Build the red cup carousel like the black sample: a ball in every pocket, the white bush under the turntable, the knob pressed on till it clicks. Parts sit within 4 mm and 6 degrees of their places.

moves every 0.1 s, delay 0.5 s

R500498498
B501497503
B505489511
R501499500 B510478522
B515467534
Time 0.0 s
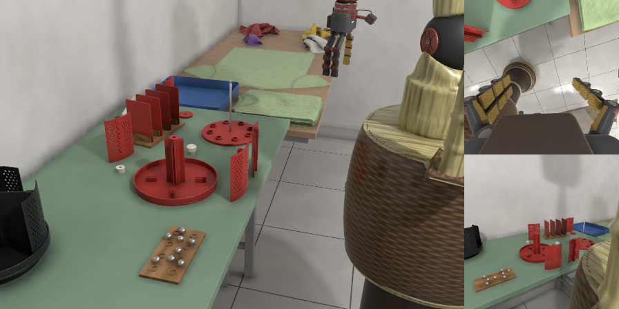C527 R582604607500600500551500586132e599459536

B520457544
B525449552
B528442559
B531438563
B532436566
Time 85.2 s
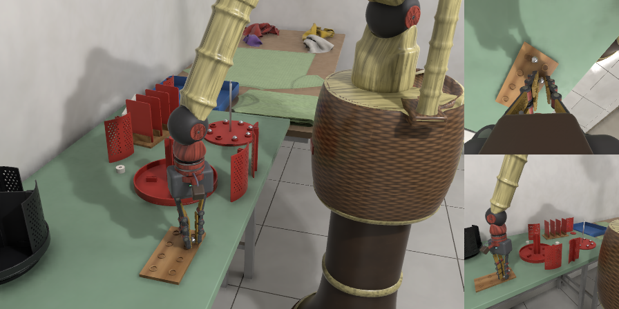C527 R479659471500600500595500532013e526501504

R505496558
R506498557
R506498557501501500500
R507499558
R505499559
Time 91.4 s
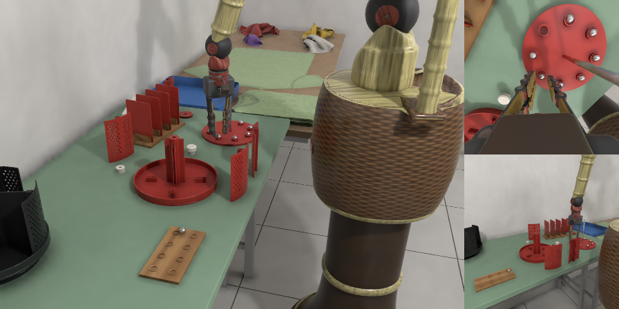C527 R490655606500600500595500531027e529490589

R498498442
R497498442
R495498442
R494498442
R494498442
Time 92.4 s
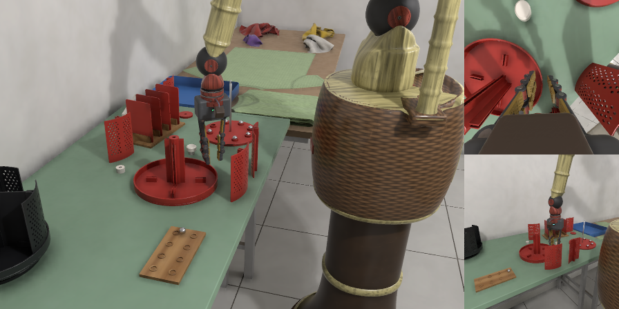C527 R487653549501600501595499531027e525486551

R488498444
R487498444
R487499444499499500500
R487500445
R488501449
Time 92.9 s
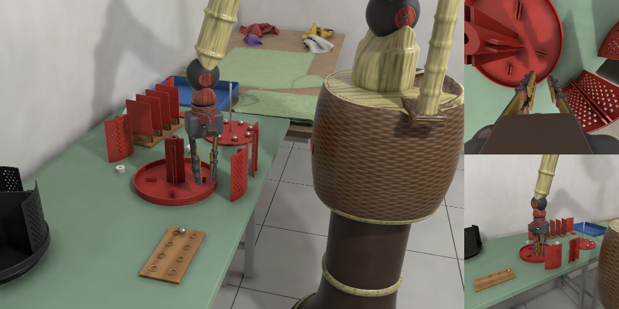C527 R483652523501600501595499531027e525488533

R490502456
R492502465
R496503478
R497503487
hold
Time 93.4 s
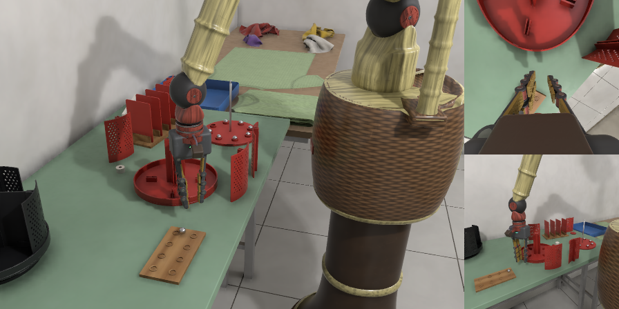C527 R475653492501600501595499532027e524494517

hold
R501498501
hold
hold
hold
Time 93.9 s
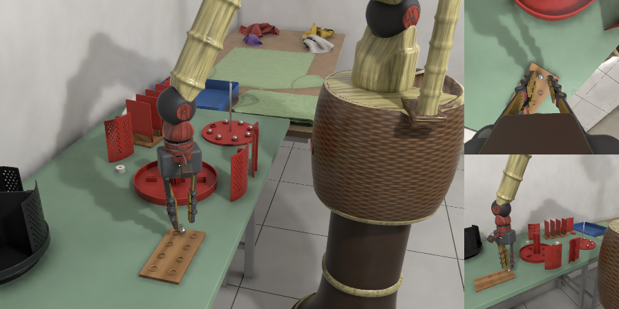C527 R473655481501600501595499532028e523499511

hold
R501499502
R501498503
hold
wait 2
R501504501
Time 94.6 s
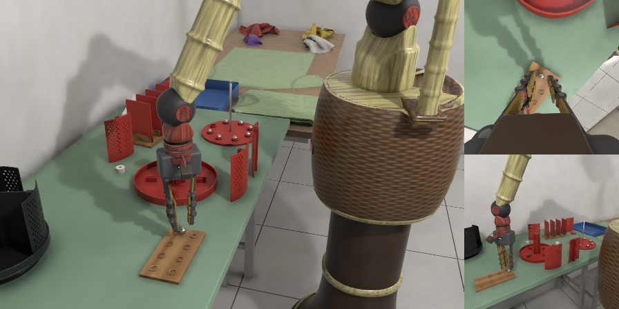C527 R473655481501600500595499532027e523499511

R501510501500500500482
R501514501
R501512501
R501506501
R502501501
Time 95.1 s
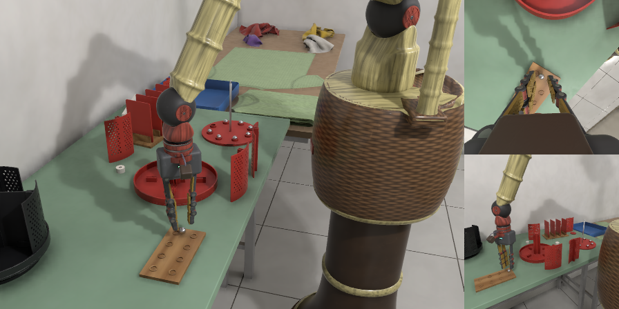C527 R473655481501600500595499532027e523499511

hold
hold
R501498501500500500494
R501499501500500500494
hold
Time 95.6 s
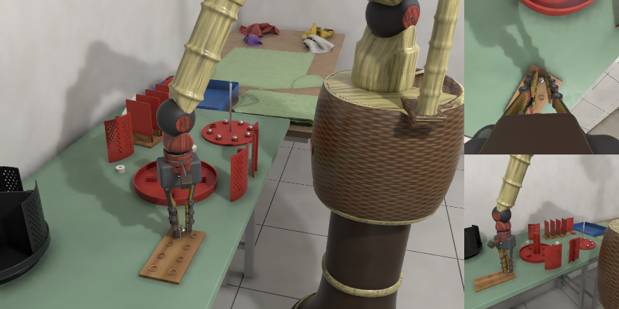C527 R473661481501600500595499532014e521503510

R501498501
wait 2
R501492501
R501487503
R503481515
R506481530
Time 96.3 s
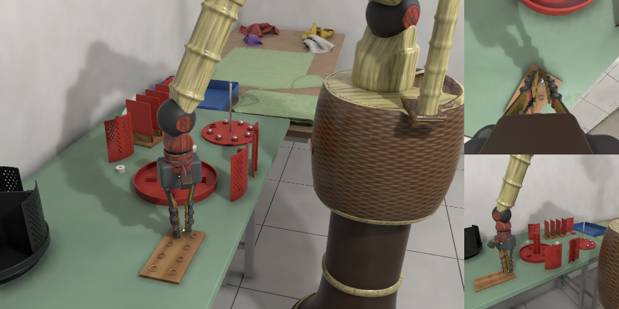C527 R473661481501600500595499532014e521503510

R508482545
R509486553
R510488557
R511490557
R510490557
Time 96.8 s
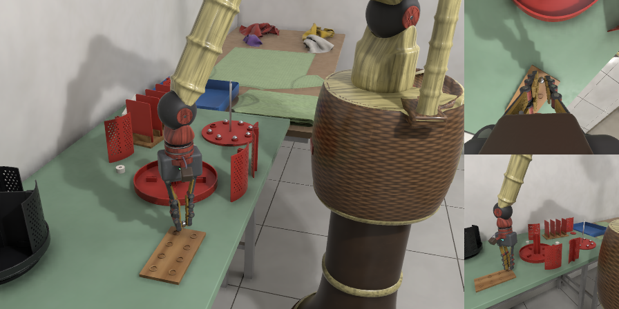C527 R474655487501600500595499532014e523497514

R511491557
R510491557
R509491558
R509491558501501500500
R508491558
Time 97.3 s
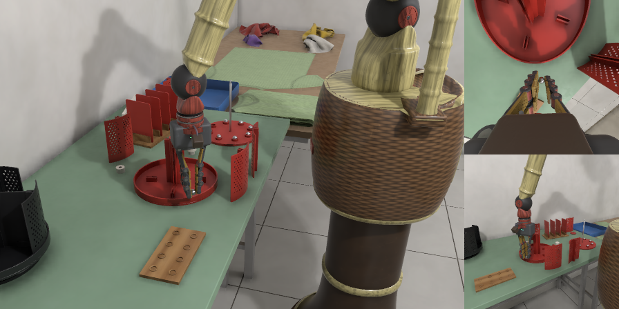C527 R478650514501600499595499532014e525488531

R508491558
R506491558
R506492558
R505492558
R504491558
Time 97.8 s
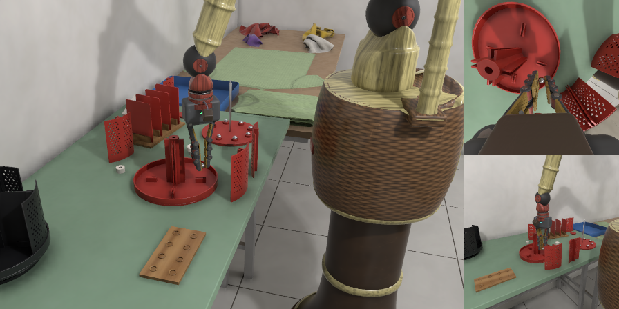C527 R482646542501600499595500531014e527483548

R503491559
R502491559
R501491559
R501492558
R501493558
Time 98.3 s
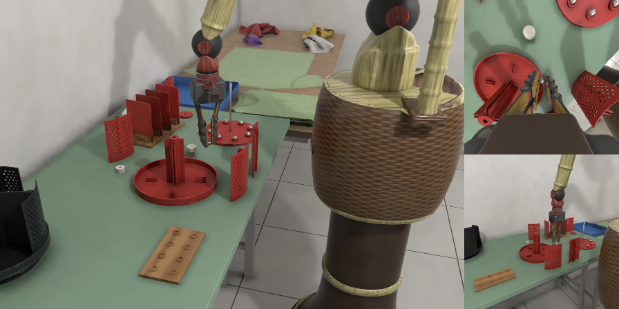C527 R485642574501600499595500531014e531480566

R501494558
R500496559
R500502558
R500508557
R500518551
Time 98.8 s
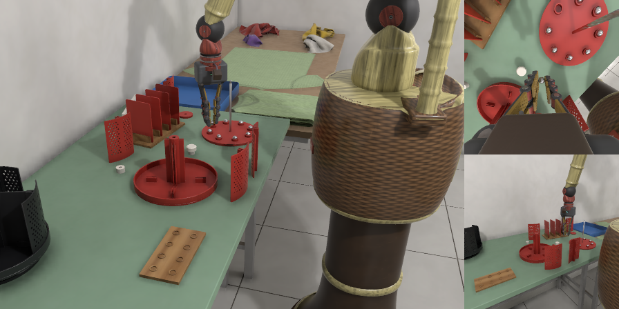C527 R485639603501600499595500531014e534479582

R500527543
R500532528
R500530515
R500522505
R501514501
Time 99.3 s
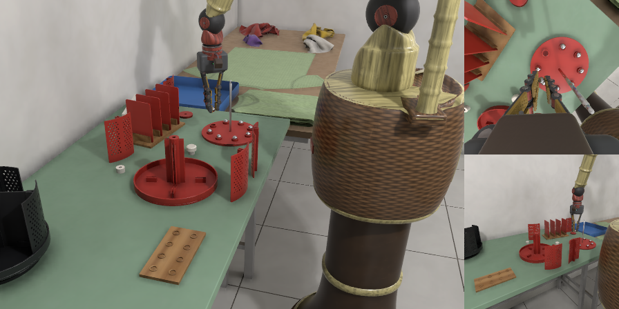C527 R485642628501600499595500531014e534486598

hold
hold
R500498500
R500499499500501500500
hold
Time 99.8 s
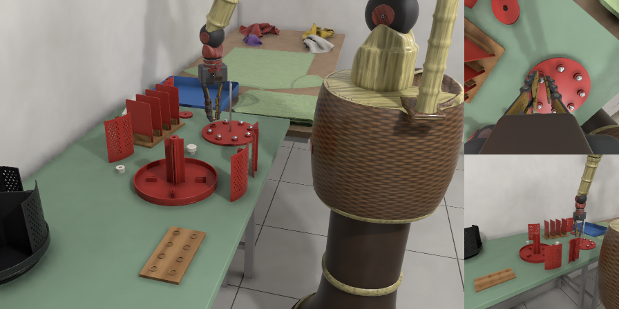C527 R485656637501600500595499531014e530497606

hold
R501498499
hold
hold
R501498498
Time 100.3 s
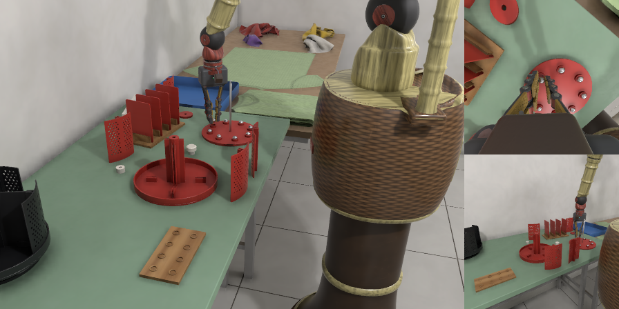C527 R485657637501600500595499531014e530498606

R501498497
hold
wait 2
R501501500
R501504500
R501506500
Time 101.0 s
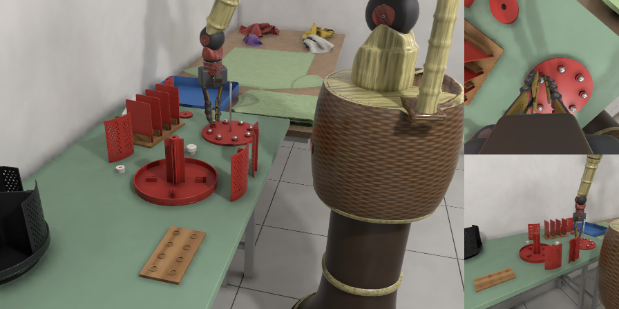C527 R485656636501600500595499531014e530498606

R501506499500500500513
hold
hold
hold
R501498499
hold
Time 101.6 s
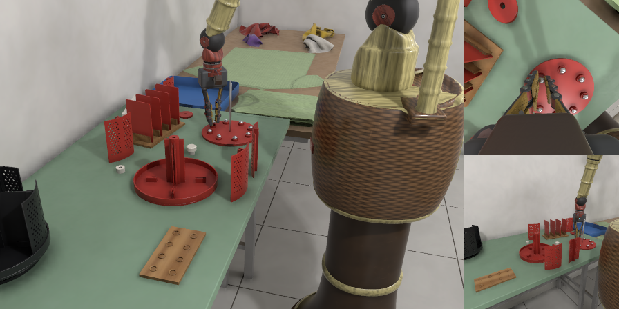C527 R484659637501600500595499531014e529500607

hold
hold
hold
hold
R501492499500500501513
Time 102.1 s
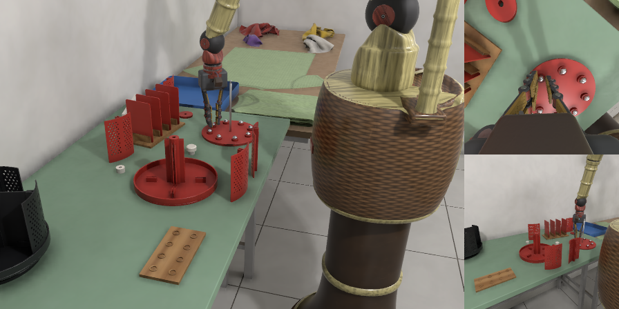C527 R485659637501600500595499531027e529500607

R499485497
R490479487502500501500
R481479474504499501500
R470484462506499501500
R465490455507500502500
R461495453507500502500
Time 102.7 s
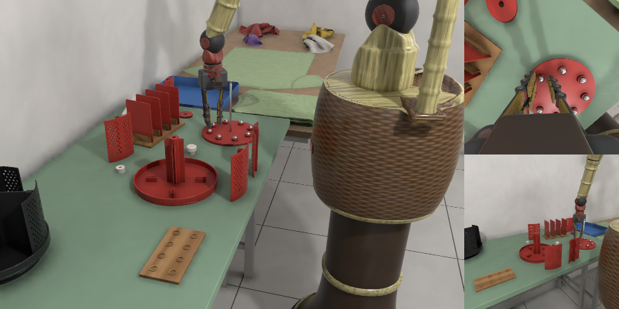C527 R484657637500600500595500530027e530498606

R461497453506500503500
R462498453506500502500
R463499453506500503500
R462499453507499503500
R462500453506499503500
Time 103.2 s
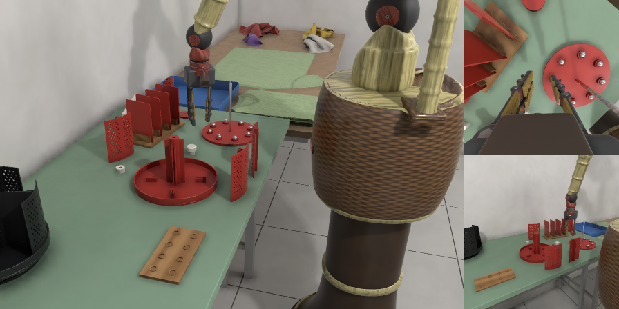C527 R470651619498599510595499531040e524494590

R461499453506499503500
R462500453506500503500
R462500453507500503500
R462500454506500503500
R463501455506499503500
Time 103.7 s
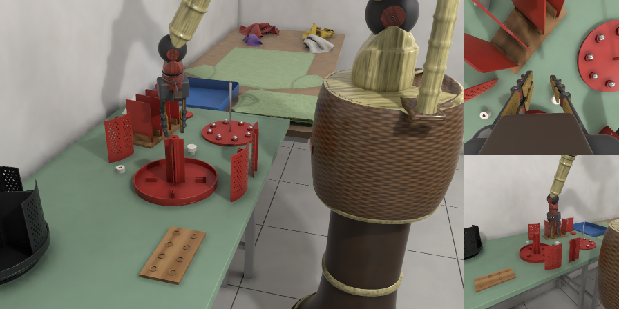C527 R450651596494598521595499532040e516499571

R465502457506499503500
R470504463505499502500
R475504471504500502500
R484505482503500502500
R491504489
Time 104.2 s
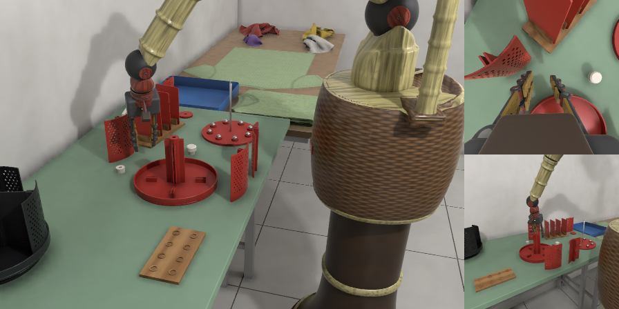C527 R429652570490594533595499532040e508509553

hold
hold
R501498501
hold
hold
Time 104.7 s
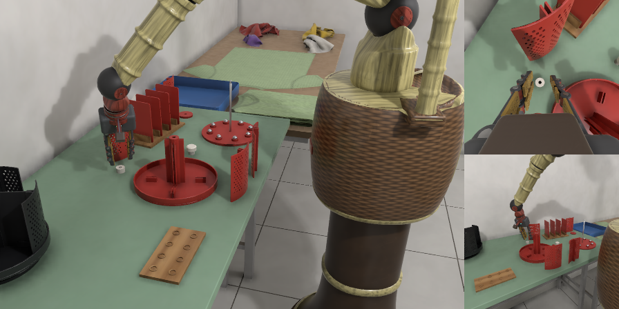C527 R419655558488591539595499532040e504519543

hold
hold
R502498503
hold
Re491503499
hold
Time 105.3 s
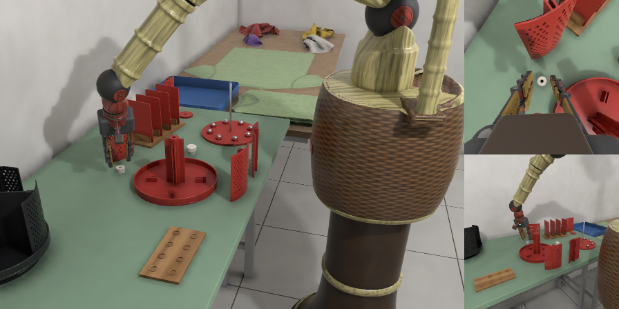C527 R419655558488591539595499532040e504519542

hold
hold
R501505501
R500511502500500500477
R500515502
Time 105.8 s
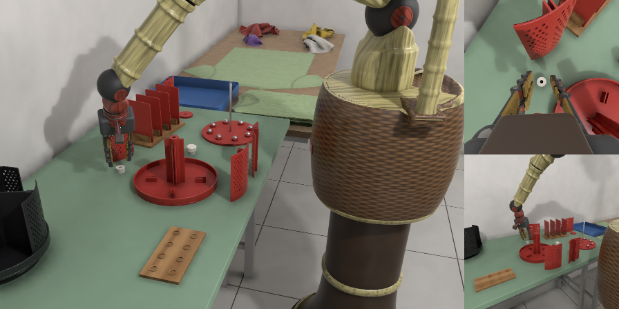C527 R419655558487591539595500532040e503519543

R499512501
R501508501
R502502501
hold
hold
hold
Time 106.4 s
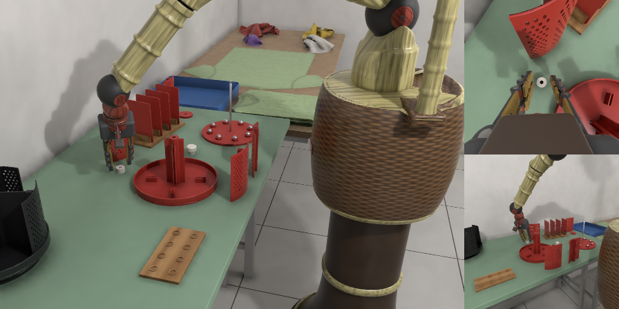C527 R418661559488591539595499532040e501523543

hold
hold
R502493502
R505487504500500500490
R513480512
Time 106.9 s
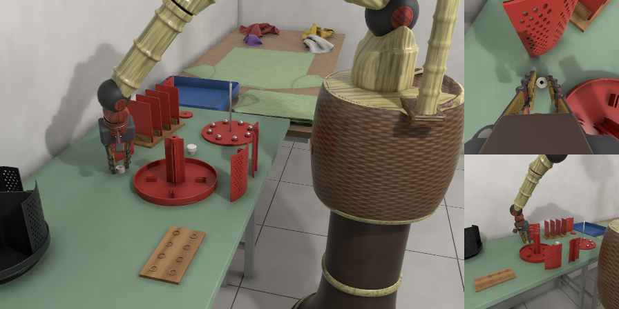C527 R418662559488591539595499532025e501524543

R523476521500501500500
R532473530
R536471534500502500500
R539471536
R538472536500502499500
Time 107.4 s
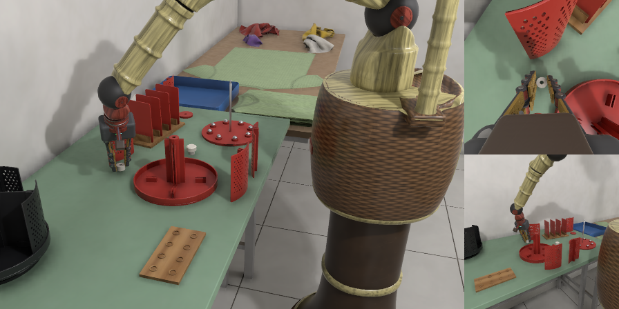C527 R421657561487591539595499532025e503520544

R538473536
R538474536500502499500
R539474536500502499500
R539473537
R540473537501502499500
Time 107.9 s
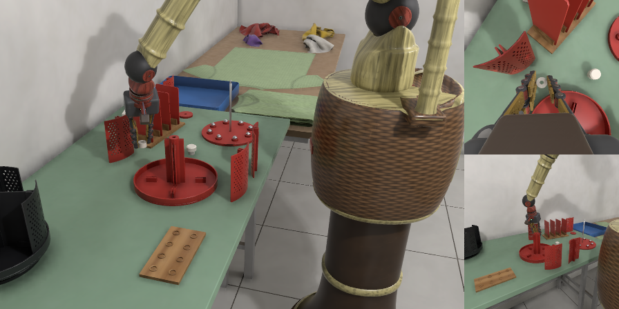C527 R439644578487591538595501530025e514501553

R539473537
R539474536501502499500
R538474536500502499500
R539474536500502499500
R540474536500502499500
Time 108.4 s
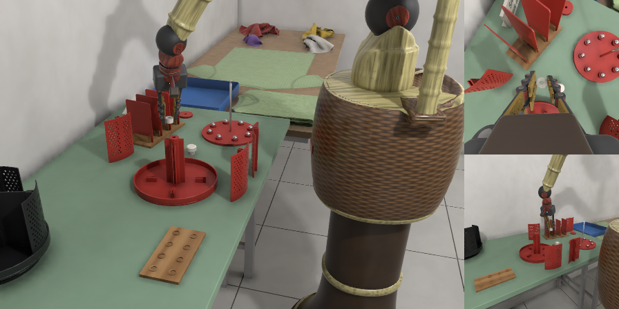C527 R456632594488592539596500528025e528485562

R540473535501502500500
R541473533501502500500
R542474529501502499500
R541477525
R537484517501502499500
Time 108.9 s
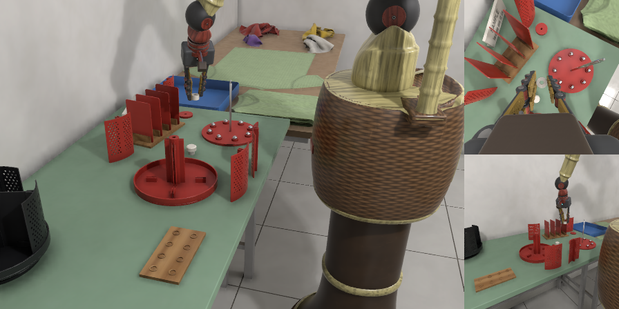C527 R475620612490592539597500526025e544473570

R531492510
R520501503
R508506500
R502506499
hold
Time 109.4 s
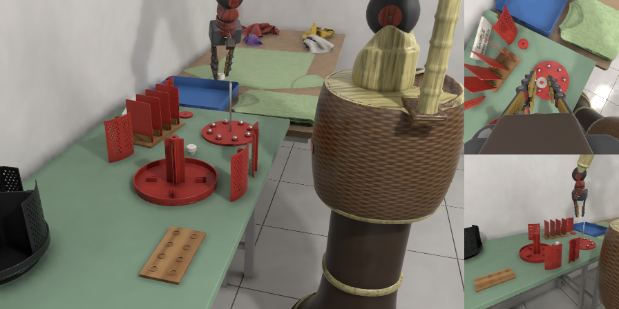C527 R495609626490592539597500523025e561463573

hold
hold
hold
hold
hold
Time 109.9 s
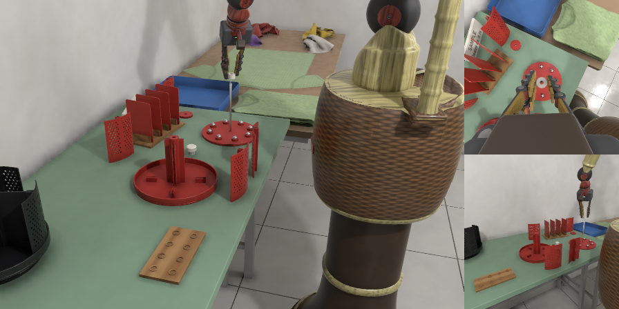C527 R500611627491591540597499522025e562464573

R500499499
hold
hold
hold
R501501500
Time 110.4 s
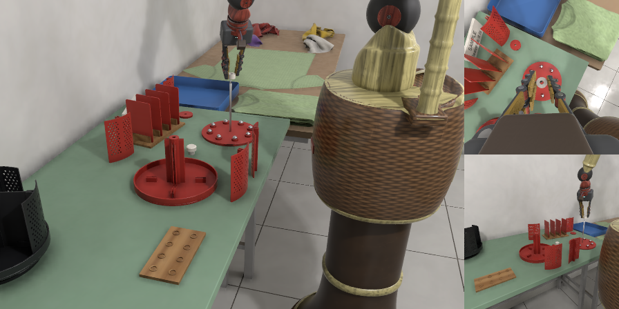C527 R500611627491591540597499522025e563464573

R500504501
R500506501
R501506500
R501507500
R501510499
R502518499
R501527499
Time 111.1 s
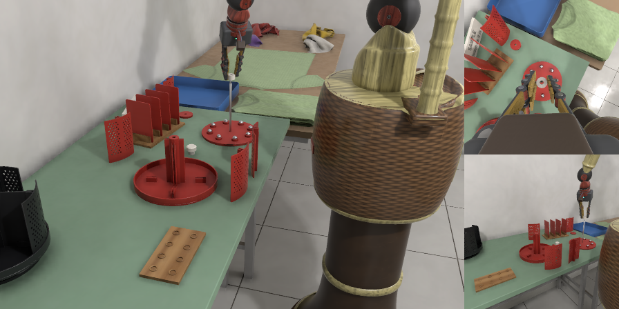C527 R500613627491591540597499522025e561465574

R501538499e476524512
R501545499
R502549499
R502550498
R502548498
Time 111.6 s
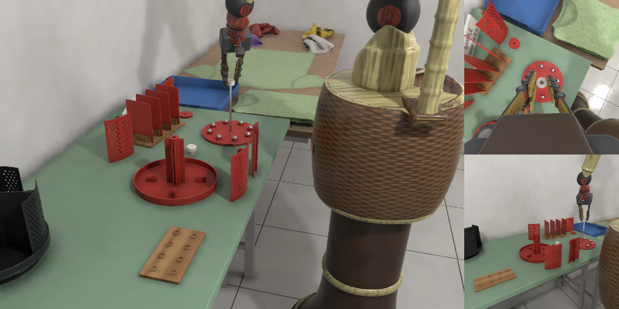C527 R500619627492591540597499522025e558470576

R502544498
R502537499
R501529499
R501519499
R501510499
